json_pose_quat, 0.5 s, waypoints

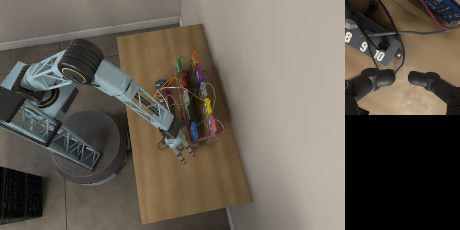R 133 -681 94, 3 -1 -100, -43 -90 0, 18, tips 0 -23 157, 30 123 158, 0 19 159, -30 122 159. Base. Camera -185 -818 1420, 32 14 -94, 39 -92 0
{"arm": {"position": [0.133, -0.681, 0.094], "rotation": [0.001, 0.975, -0.220, 0.016], "gripper": 0.018, "thumb": [0.000, -0.023, 0.157], "index": [0.030, 0.123, 0.158], "middle": [0.000, 0.019, 0.159], "ring": [-0.030, 0.122, 0.159]}, "base": [0.000, 0.000, 0.000]}

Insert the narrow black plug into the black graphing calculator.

{"arm": {"position": [0.139, -0.686, 0.087], "rotation": [0.000, 0.983, -0.183, 0.019], "thumb": [0.000, -0.022, 0.157], "index": [0.030, 0.125, 0.157], "middle": [0.000, 0.019, 0.160], "ring": [-0.030, 0.125, 0.157]}}
